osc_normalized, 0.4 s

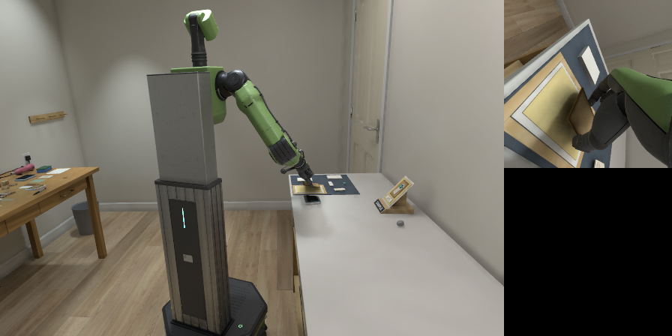R 372 -403 32, 18 -52 -84, 94 33 0, 36, tips 15 11 124, 15 81 126, 6 43 69, -10 41 62. Base. Camera -1149 -761 561, 88 40 -27, 40 -92 -4

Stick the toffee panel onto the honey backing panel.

[-0.001, -0.002, -0.021, 0.003, -0.005, -0.010, 0.55, 0.000, 0.000, 0.000, 0.000, 0.000, 0.000, 0.000, 0.000, 0.000, 0.000, 0.000, 0.000, 0.000, 0.000, 0.000]
